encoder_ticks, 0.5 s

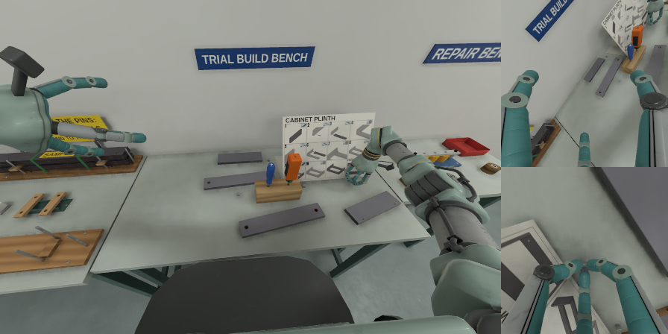R joints 64 45 -58 42 -143 102 15, 572 -517 30, 0 0 -100, -59 81 0, 10, tips 0 -13 146, 11 6 146, -11 7 146. L joints 83 77 -37 139 -113 87 -82, 417 252 445, 72 -44 -54, -54 -84 -3, 142, tips 0 82 147, 71 -41 147, -71 -41 147. Torso joints 445. Base. Camera 107 -6 623, 70 -5 -71, -7 -100 0
2780,2555,1385,2521,417,3211,2221,10,0,-13,146,11,6,146,-11,7,146,2991,2919,1623,3624,762,3035,1115,142,0,82,147,71,-41,147,-71,-41,147,445,0,0,2048

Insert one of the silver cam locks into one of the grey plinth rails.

2806,2622,1255,2769,371,3224,2221,0,0,-8,144,4,3,143,-4,3,143,2991,2919,1623,3624,762,3034,1115,142,0,82,147,71,-41,147,-71,-41,147,445,0,0,2048
